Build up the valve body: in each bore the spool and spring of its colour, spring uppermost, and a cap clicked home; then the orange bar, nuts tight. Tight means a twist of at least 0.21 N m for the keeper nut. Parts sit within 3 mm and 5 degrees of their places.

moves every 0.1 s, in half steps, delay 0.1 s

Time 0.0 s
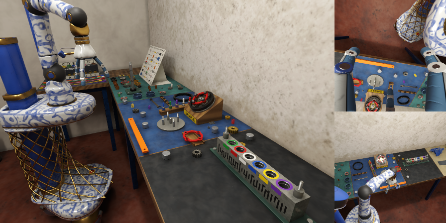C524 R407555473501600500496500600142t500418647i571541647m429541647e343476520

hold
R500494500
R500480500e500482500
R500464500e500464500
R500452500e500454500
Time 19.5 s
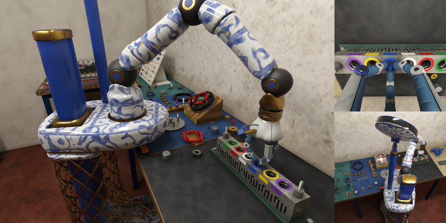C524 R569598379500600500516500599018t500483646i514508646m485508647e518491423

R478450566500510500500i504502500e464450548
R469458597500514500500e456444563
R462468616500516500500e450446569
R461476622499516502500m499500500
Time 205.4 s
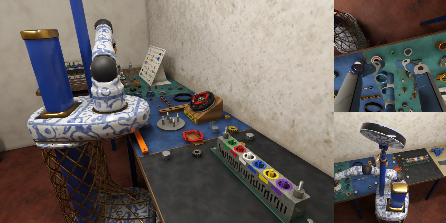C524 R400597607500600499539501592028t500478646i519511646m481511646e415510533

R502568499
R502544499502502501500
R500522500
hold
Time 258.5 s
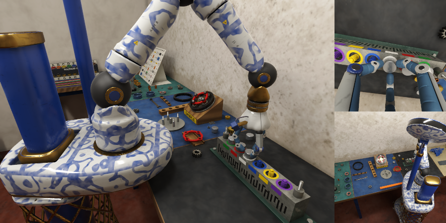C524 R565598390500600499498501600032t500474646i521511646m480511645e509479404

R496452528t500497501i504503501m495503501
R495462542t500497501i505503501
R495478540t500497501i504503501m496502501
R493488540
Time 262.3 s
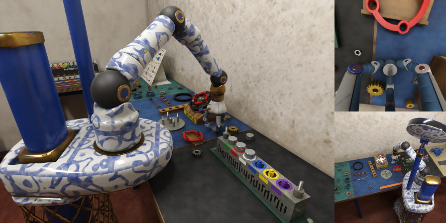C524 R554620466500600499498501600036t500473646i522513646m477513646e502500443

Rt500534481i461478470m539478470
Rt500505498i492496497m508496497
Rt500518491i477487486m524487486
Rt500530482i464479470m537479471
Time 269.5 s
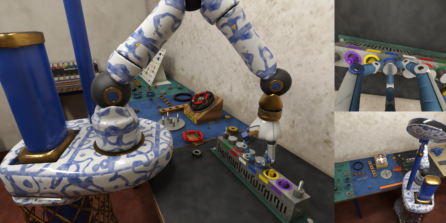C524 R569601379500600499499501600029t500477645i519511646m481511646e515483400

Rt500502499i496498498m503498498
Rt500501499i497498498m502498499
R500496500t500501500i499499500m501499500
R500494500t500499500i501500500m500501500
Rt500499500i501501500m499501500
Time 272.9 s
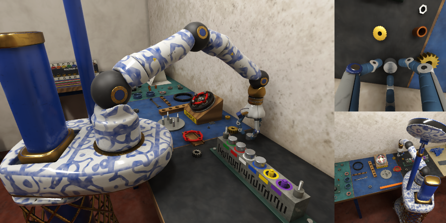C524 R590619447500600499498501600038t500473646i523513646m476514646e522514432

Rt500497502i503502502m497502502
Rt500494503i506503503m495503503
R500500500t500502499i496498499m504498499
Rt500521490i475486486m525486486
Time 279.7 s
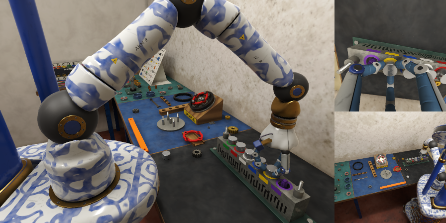C524 R573602368501600499498501600025t500479644i518510644m483510644e508493373

R500530500t500531480i462479467m537478468
hold
R500520500
R500514500
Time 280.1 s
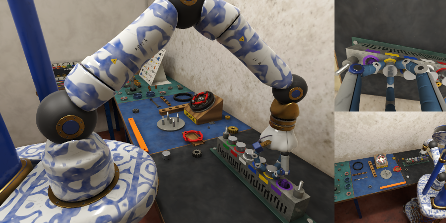C524 R573602368501600499498501600025t500479644i518510643m483510643e508493373

R500508500
R500502500
hold
hold
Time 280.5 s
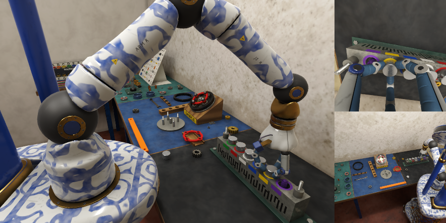C524 R573602368501600499498501600025t500479644i518510644m483510644e508492372

R500502500t500530482i464480471m535480471
R502500501t500525487i470483479m530483479
R502496501t500519491i476486486m524486486
R500494500t500513494i482491491m517490491
R501490498t500508497i489495495m510494495
R501488498t500506498i492496497m507496497
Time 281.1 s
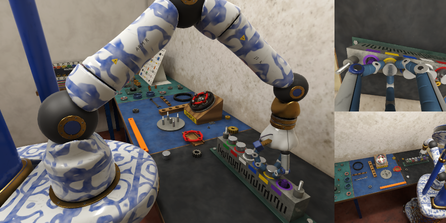C524 R573602368500600499498501600027t500478645i519510645m482510645e508492372

Rt500504499i494497498m506497498
Rt500503499i495498498m504498498
Ri495498498m503498498
R500494500t500502499i496498498
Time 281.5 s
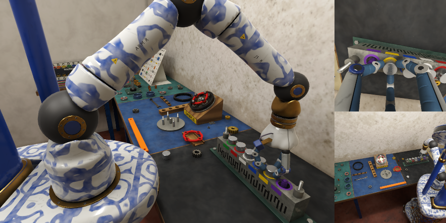C524 R574601368500600499498501600029t500477646i520511646m481511646e507492372

Rt500501499i497499498m502499499
Rt500501500i499499500m501499500
R500496500t500499500i501500500m500500501
R500496500m499501500
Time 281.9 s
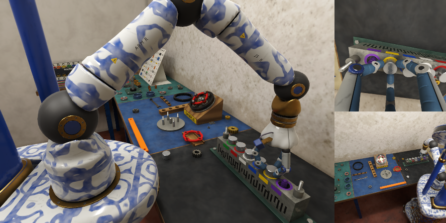C524 R574600368500600499498501600031t500476646i521512646m481512646e507491372

R500492500
R495476503t500499500
R488460507t500498500i502501500m498501500
R463460523500502500500t500496500i504503500m495502500
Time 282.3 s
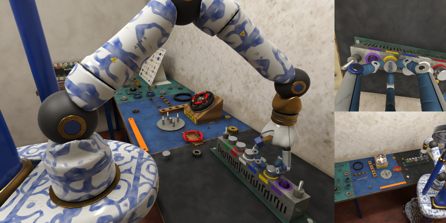C524 R573597368501600499498501600033t500475646i521512646m480512646e505489372

R438474539500504500500t500496501m495503501
R411492554500506500500t500496501m495502501e436460528
R393506564499506502500i502502501
R384516568499506502500
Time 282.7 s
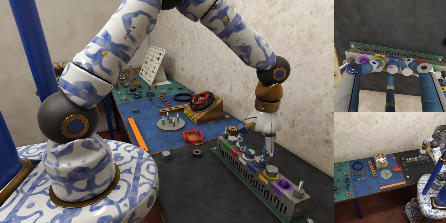C524 R562592376501600500501500600042t500471647i525514646m475514646e496482375

R384520568499506502500
R386526568
R386528568499504502500
R386530566499506502500e444492532
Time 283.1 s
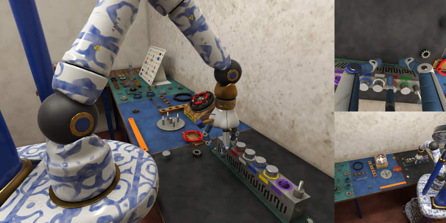C524 R537597390501600500504500600044t500470647i526515647m474515647e482476380

R386532566500506500500
R389532565500506500500
R391530564500506500500
R404526557
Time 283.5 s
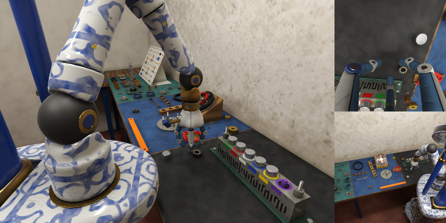C524 R511604406501600499509501600044t500470647i526515647m474515647e468475388

R418522548499504502500
R442516536
R463512523502502501500
R480506511
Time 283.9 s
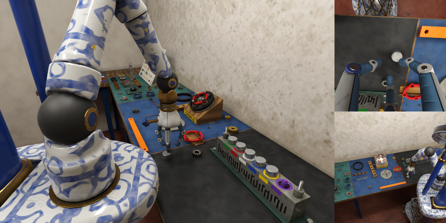C524 R496609415501600499512501599044t500470647i526515647m474515647e461477393

hold
hold
hold
hold
R499516502
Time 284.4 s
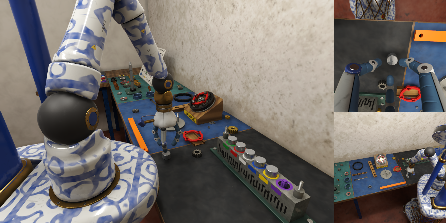C524 R494609416501600499512501599044t500470647i526515647m474515647e461477393

R496532505
R496542505
R497542503t500503500i498498500m502499500e515528529
R499534502t500507498i491494497m509495497e515524523
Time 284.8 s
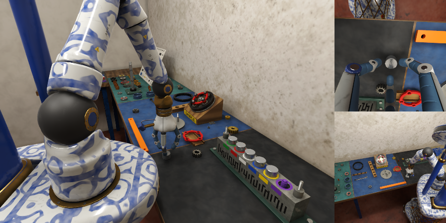C524 R494616417501600499512501599044t500470647i526515647m474515647e464482398

R499524502t500502500i498499500m502499500
R500512500
Rt500498501
hold
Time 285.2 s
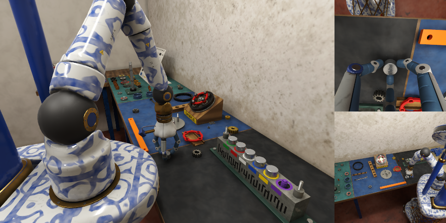C524 R494621418501600499512501599037t500473647i523513647m477513646e466484400

Rt500503500i497498500m502499500
Rt500504499i495497498m504498499
Rt500516494i480488490m519489491
Rt500503500i498499500m503499500
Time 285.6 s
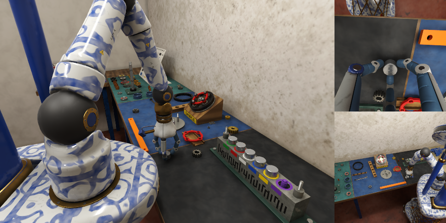C524 R493620418501600499512500599029t500477646i519511645m480511645e466484400

Rt500510496i487493494m513493494
Rt500522489i473485483m527485483
Rt500529483i465480473m534480474
Rt500525486i469483478m530482478
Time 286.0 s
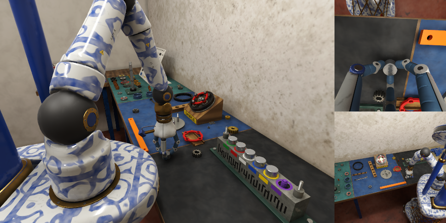C524 R493621418501600499512500599026t500479645i518510645m481511645e466484400

Rt500522488i472484481m528484481
Rt500520489i474485482m526485483
Rt500520490i475485483m525485484
R501496498t500519490i475486484
R501474498
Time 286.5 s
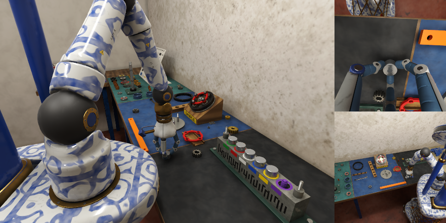C524 R493620418501600499512500599026t500479645i518510645m481511645e466484400

R505450497t500523487i470483479m529483480
R523438485t500531480i462478467m537478468
R548436468t500532479i461478465m539478466
R579448447t500532479m539477466
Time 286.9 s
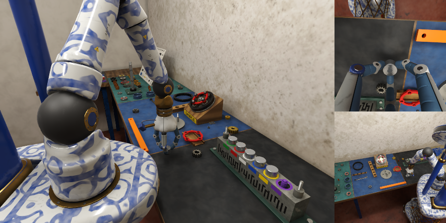C524 R495612416501600500512500599026t500479645i518510645m481511645e463478395

R599460432
R607466426e549494466
R610468422e548498469
R608468422e549502472
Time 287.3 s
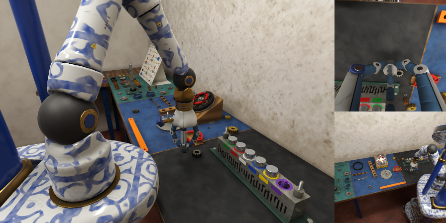C524 R517602401500600500512500599025t500480644i517511645m481511645e473474384

R610468422e552506471
R610468422e553510473
R610468422500500500500e555516474
R608470424
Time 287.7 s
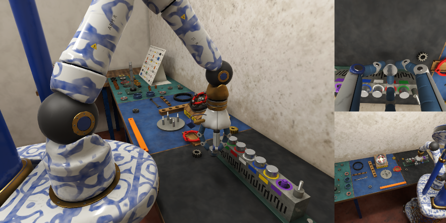C524 R540595384500600500512500599025t500480644i517511645m481511645e484476378

R605472425
R592476436
R574482448
R554488463
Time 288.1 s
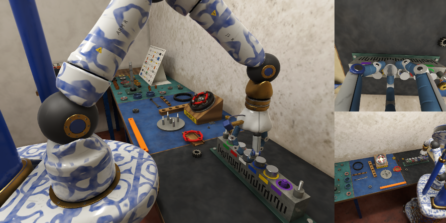C524 R558590371500600500512500599025t500480644i517511645m481511645e493480373

R538492473
R536492473
R546490469
R546490467
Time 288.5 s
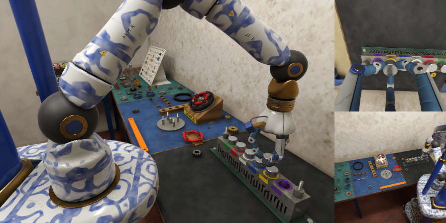C524 R570587363500600499512501599025t500480644i517511645m481511645e501484369

R541494470e527522493
R529508479
R517522490
R508532494
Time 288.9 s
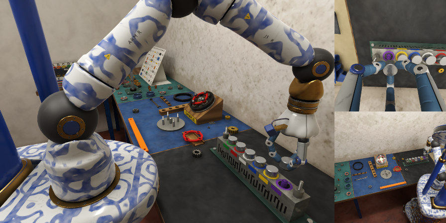C524 R577588358500600499512501599025t500480644i517511645m481511645e506489368

R501534496
R500522500
R499508502
hold
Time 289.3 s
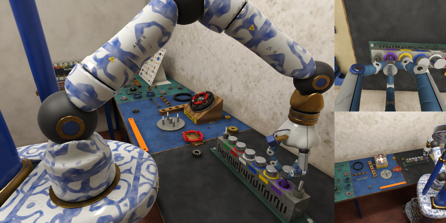C524 R578593357501600499512501599025t500480644i517511645m481511645e508491368

hold
Rt500531480i461477464m539477465
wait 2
R497510497
R495522496
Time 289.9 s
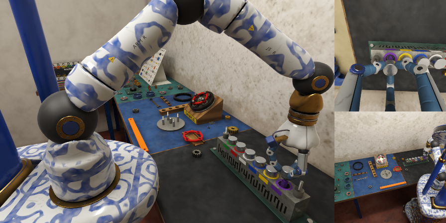C524 R578594357501600499512501599025t500480644i517511645m482511645e508491368

R497528497
R499526498
R498526499
R498528499
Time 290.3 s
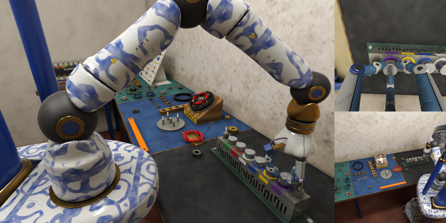C524 R577599357501600499512501599025t500480644i517511645m482511645e510492368

R500528500
R501528498
R501530498t500532479i462477466m539478467
R499524498
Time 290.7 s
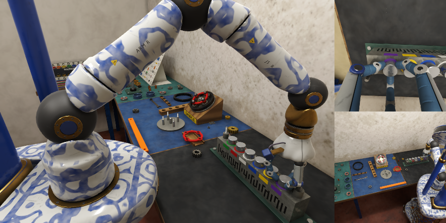C524 R577602357502600499512500599025t500480644i517511644m482511644e511494368

R498518499
R498512499
R500506500
R500502500499500502500
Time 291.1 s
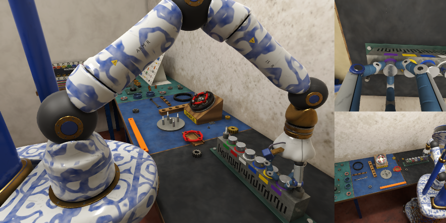C524 R577602357501600499512500599025t500480644i517511644m482511644e511494368

R499502498
R499502498
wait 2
R500500500t500527484i466480474m534480474
Rt500522489i472483481m528483481
R500496500t500516492i478487487m522487487
R499494498t500510496i485491493m515491493
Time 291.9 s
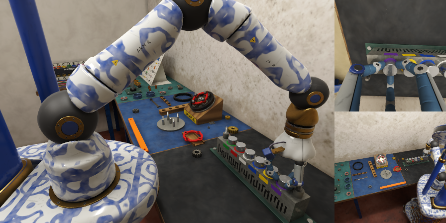C524 R577601357501600499512501599026t500479645i518511645m481511645e511494368

R499490498t500507498i490494496m510494496
R499488498t500505499i492495497m508496497
Rt500504498i494496497m507496497
Rt500503498i495497497m506497497
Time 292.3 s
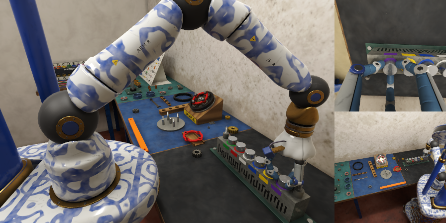C524 R577601357500600499512501599028t500478646i518511646m480512646e510493368

Rt500503499i496497498m505497498
R500492500t500502499m504497498
Rt500501500i497498499m503498499
Ri499499500m501499500
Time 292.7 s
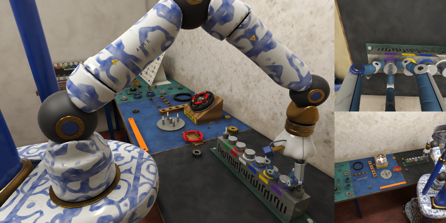C524 R577600357500600499512501599030t500478646i519511646m479512646e510493368

R501496498t500500499i500501500m500501500
R501496498t500499500i501501500m499501500
R500492500t500498500i501501500m498501500
R498476499t500497500i501501499e490492506
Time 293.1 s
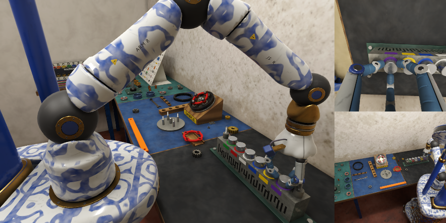C524 R577599357501600499512501599032t500477645i520513647m479513647e510493368

R499458502t500498500m498501500
R499446504500504500500t500493500i507504500m494504500
R497446503500510500500t500497501i504502501m498501500
R492462508500510500500t500492501i508504501m494503500
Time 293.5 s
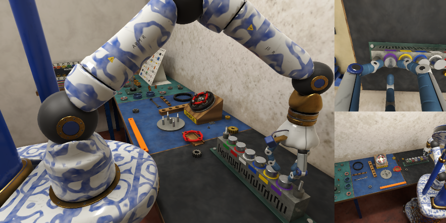C524 R577590357501600499514501599041t500472646i523515646m475515647e506488368

R484482514500510500500
R466498534499514502500t500495500m496502500
R448504554499522502500
R430506574500528500500
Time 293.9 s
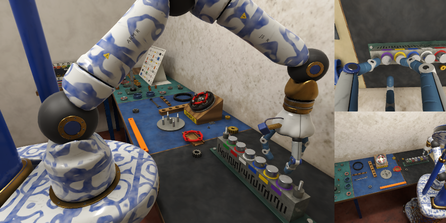C524 R572587362500600499524501597052t500466647i529518647m471517647e500484372

R419508584500534500500e439474548
R414508586500536500500
R414508586500536500500
R426508575500530500500
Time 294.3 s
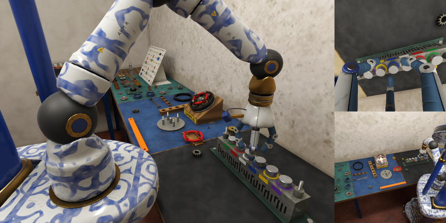C524 R555589380501600499547500589053t500465646i530518647m470517647e487479381

R439506562500524500500
R457504544499518502500
R474502528499512502500
R486502513
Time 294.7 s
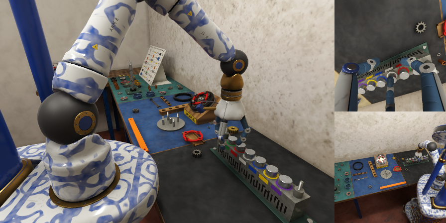C524 R543590392501600499561501580053t500465646i530518647m470517647e480478385

R495500505
hold
hold
Rt500499500i501500500
